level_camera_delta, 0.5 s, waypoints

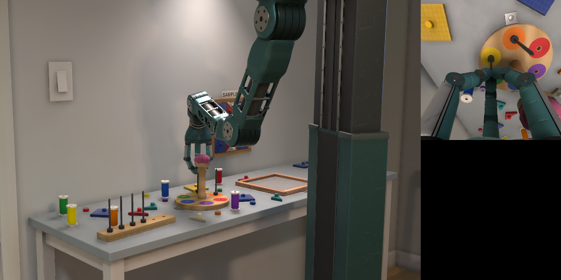R -39 380 1875, 0 100 -2, 6 -2 -100, 0, tips 0 -8 152, 8 4 152, -8 4 152. Base. Camera 481, 0 15 99, 100 -1 0

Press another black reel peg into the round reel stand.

R500492500500500499510t500494500i505503500m495503500 B500500500
